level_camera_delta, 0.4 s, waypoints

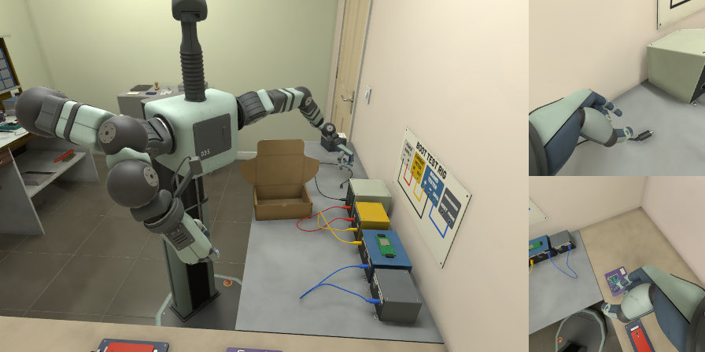R -97 404 458, 17 67 72, 50 57 -65, 13, tips 12 22 104, 12 59 105, 5 36 62, -8 34 56. L 392 698 1319, -10 87 -49, -99 -3 15, 14, tips 12 -21 104, 13 -58 105, 5 -36 62, -8 -34 56. Base. Camera 788, 1 49 87, 100 -1 0

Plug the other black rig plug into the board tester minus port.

R500500500 L494541514501510498501t500500500i500500500m500500500r500500500 B500500500
